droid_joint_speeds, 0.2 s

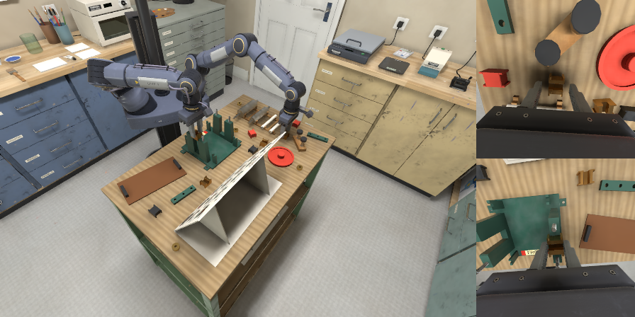R joints -5 57 50 64 -54 92 30, 535 9 149, 0 0 -100, 39 -92 0, 29. L joints 16 51 -9 51 -13 71 6, 594 437 34, 0 0 -100, 42 -91 0, 52. Torso joints 481. Base. Camera 1230 -195 777, -58 34 -74, 47 88 4

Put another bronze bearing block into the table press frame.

[0.04, 0.03, -0.03, 0.09, -0.02, -0.10, 0.03, 0.83, 0.01, 0.03, 0.00, -0.02, 0.01, 0.01, 0.01, 0.83, 0.000, 0.000, 0.000, 0.00]
